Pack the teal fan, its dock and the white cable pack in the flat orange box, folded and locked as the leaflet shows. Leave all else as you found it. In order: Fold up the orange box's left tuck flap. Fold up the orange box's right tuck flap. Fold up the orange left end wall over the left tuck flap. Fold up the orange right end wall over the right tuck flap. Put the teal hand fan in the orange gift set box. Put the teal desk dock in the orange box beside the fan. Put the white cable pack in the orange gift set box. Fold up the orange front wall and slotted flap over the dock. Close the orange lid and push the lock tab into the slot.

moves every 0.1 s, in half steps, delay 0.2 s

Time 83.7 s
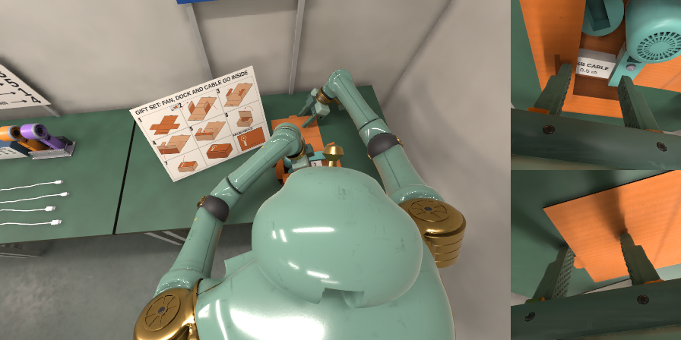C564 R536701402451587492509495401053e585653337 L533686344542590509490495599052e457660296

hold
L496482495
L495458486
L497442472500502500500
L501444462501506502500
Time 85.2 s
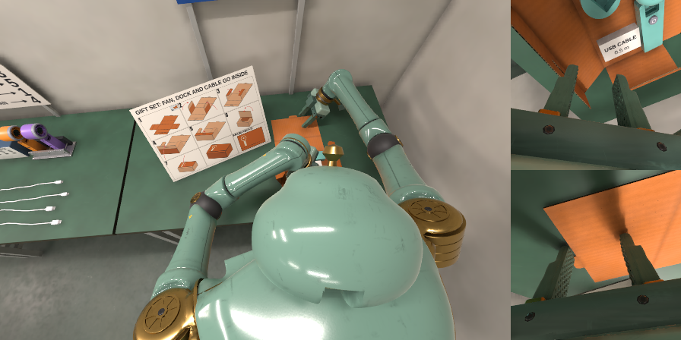C564 R536701402451587491509495401052e585653337 L532676329535592514549468581040e453658298

L497504477524548512500e497510492
L497502477524546512494e495508494
L496504478524546512500e494510492
L496506478526546511494
L496508478526546511500
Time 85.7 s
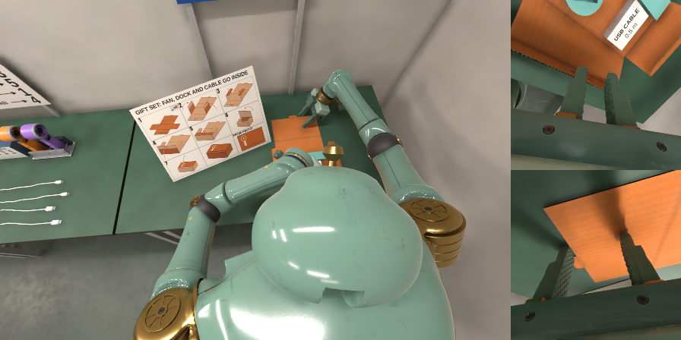C564 R536701402451587491509495401052e585653337 L531677323533592521581461543021e452660296

L495510481524548512494
L494510482524548512500
L492512483526546511500e487520482
L492514483526546511500e485522481
L495514486523544510500e485520481
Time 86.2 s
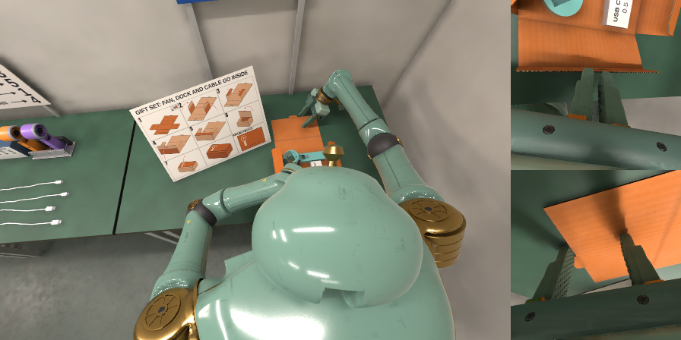C564 R536701402451587491509495401052e585653337 L530679318534590527594466494008e448663293

L495510494513528508500e499522478
L498502497504510502503e513528475
L499500498500502500492e519532473
L498506497508514504500e507526477
L494514495519534508500
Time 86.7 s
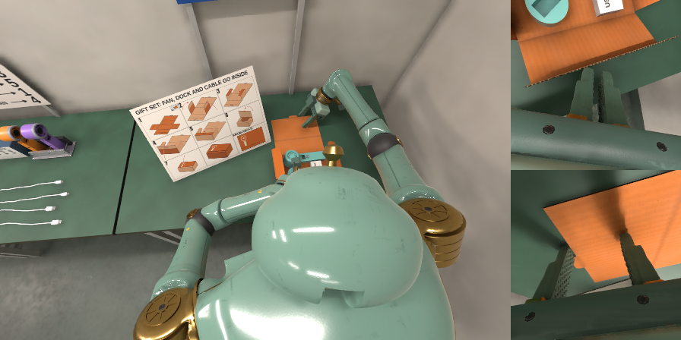C564 R536701402451587491509495401052e585653337 L528682315536588530589476461010e447670287

L491518492526544511500
L490520493526546511500
L487526492523542510500e465512477
L481534495519534508500e469522463
L485522507511518504500e483516475
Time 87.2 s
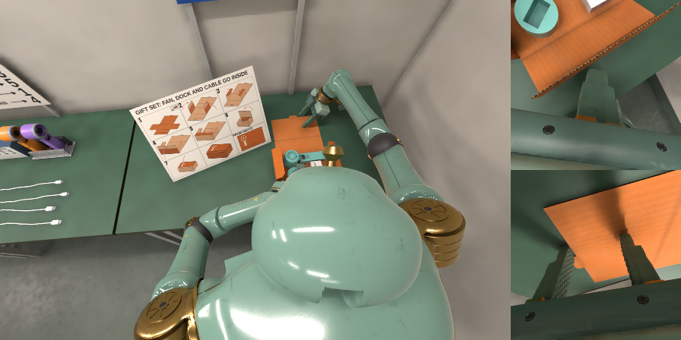C564 R536701402451587491509495401052e585653337 L527686313539586533575491434000e444674283

L492500526504500502500e499500498
L498486537503486498500e509494508
L499482536505478494500e511500504
L501484534510474490500e510510493
L501490537516474485500
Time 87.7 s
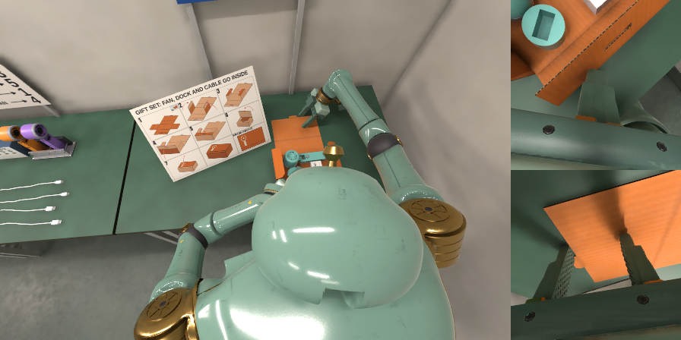C564 R536701402451587491509495401052e585653337 L524689317540584536567500426000e441676279

L501496534518476484500
L501502532516480488500
L502506526511486492500
L503510520506492495500
R498500504 L502512513503496498500
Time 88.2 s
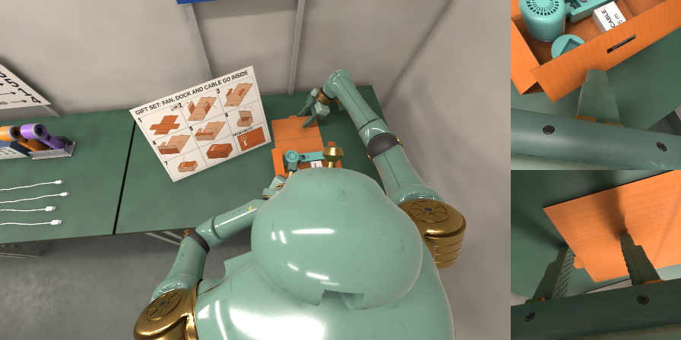C564 R536701402451587492509495401053e585653337 L523685326540573555581500441000e442678276

R495496514498500501500
R489492521
R480490523
R465492514 L503510500497500500500
R454498502
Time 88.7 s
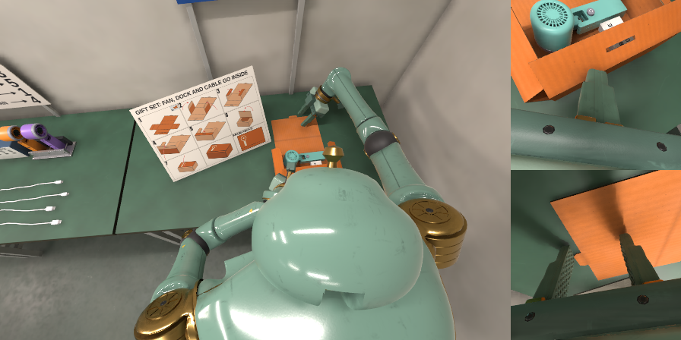C564 R535700404451586491509495401052e581651339 L523685328539570560583501445000e441679275

R463504498
R485510497
R498510497
hold
hold
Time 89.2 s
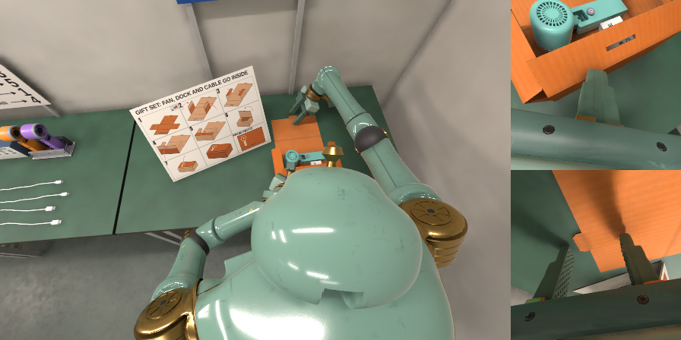C564 R527700405451587491509494401052e575649341 L524685329539570560583500445000e441679275

R500502490
R501502482
R501498484
R500492493
R499484496
